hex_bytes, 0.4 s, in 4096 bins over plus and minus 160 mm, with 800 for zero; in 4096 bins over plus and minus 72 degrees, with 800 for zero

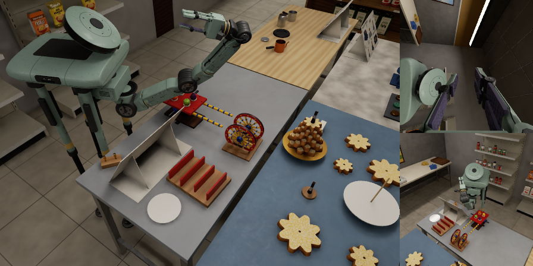R -55 459 1075, -93 -30 -22, 31 -95 -2, 34. Base. Camera 1140, 0 70 71, 100 0 0

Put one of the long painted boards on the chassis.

800800800800800800B779D294C801
